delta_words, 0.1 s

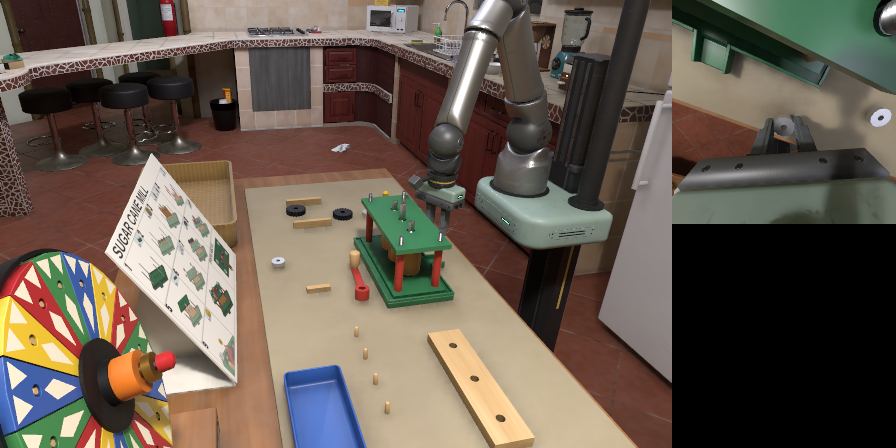R 249 550 1076, 0 100 0, -65 0 76, 28. Base. Camera 592, 0 45 90, 100 -1 0

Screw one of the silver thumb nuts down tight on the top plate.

R up 48 ccw 15 close 28 B500500500
